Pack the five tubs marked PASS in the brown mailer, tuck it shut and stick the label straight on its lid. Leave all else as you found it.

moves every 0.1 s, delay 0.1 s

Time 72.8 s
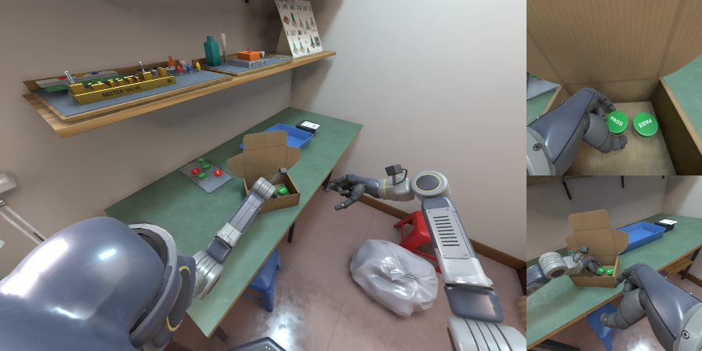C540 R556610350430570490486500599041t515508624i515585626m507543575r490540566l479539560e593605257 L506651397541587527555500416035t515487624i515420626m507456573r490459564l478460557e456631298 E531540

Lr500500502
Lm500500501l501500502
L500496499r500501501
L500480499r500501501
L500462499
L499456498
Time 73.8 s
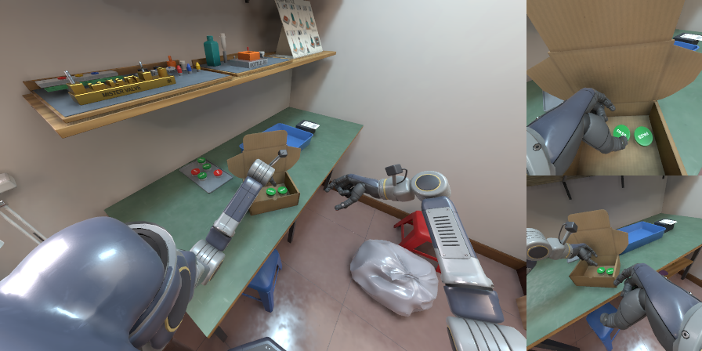C540 R556610350430570490486500599041t515508624i515585626m507543575r490540566l479539560e592605257 L501630394540587528558500418040t515490624i515416626m507457574r490460566l479460559e454628304 E531540

L448499479499490501500
L445501483499490501500
L445502489498490502500
L446503497498492502500
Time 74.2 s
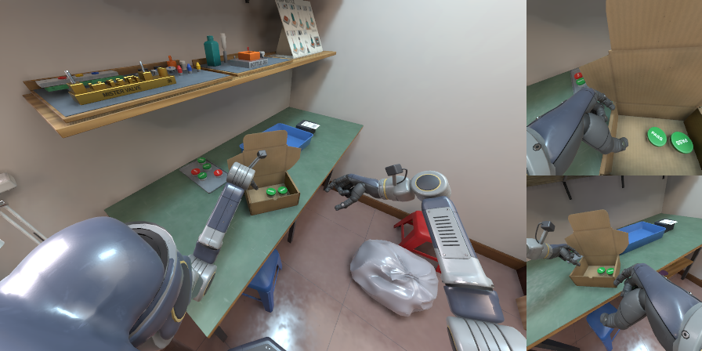C540 R556610350430570490486500599041t515508624i515585626m507543575r490540566l479539560e593605258 L481629387535588532568500427041t515491624i515415626m507457574r490460566l479460559e452632296 E531540

L446504506499493501500
L446504514499494501500e487497503
L446504520500495501500e484493510
L447504524500496501500
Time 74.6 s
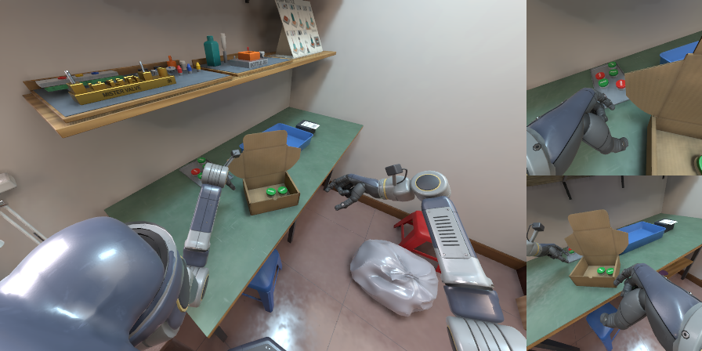C540 R556610350430570490486500599041t515508624i515585626m507543575r490540566l479539560e593605258 L453631391529589534576499435041t515491624i515415626m507457574r490460566l479460559e446631294 E531540

L447504525500496501500
L447503525500495501500
L447503525500495501500
L447503526500496501500e481482519
